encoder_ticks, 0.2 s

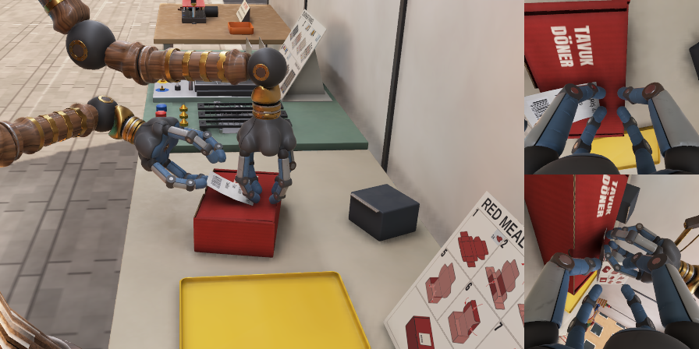R joints -43 -4 -10 90 -73 -81 115, 567 -31 153, 83 -46 -31, 5 -49 87, 60, tips 0 -39 178, 41 0 179, 0 41 179, -41 0 179. L joints -23 29 -5 66 2 -94 -123, 691 -51 101, 2 0 -100, 87 49 2, 37, tips 0 29 179, 29 0 179, 0 -28 179, -28 0 179. Torso joints 563. Base. Camera 486 -1291 705, 14 90 -41, 99 -14 3
1563,2007,1930,3067,1217,1122,3358,60,0,-39,178,41,0,179,0,41,179,-41,0,179,1790,2381,1988,2798,2072,980,650,37,0,29,179,29,0,179,0,-28,179,-28,0,179,563,0,0,2048

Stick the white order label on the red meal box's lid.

1563,2008,1931,3067,1217,1122,3357,60,0,-40,179,41,0,179,0,41,179,-41,0,179,1791,2382,1988,2798,2074,978,649,39,0,29,179,30,1,179,0,-29,180,-29,0,179,562,0,0,2048
